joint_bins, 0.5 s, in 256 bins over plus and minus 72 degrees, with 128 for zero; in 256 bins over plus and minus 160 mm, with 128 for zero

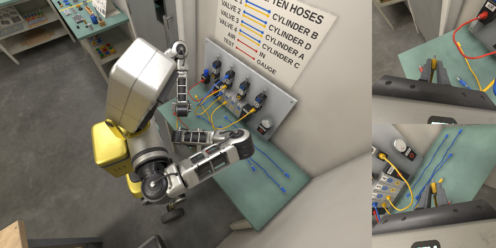R joints 97 -2 -124 132 47 -108 -5, 346 -53 173, 78 -20 -59, -44 -84 -31, 15. L joints 103 25 -144 133 68 -96 -6, 295 294 125, 19 73 -66, 91 -39 -17, 15. Torso joints 465. Base. Camera 110 -379 986, 16 51 -84, 93 -37 -5

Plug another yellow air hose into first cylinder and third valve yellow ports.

136 116 138 123 114 145 113 0 136 154 124 134 96 125 86 0 128 128 128 128
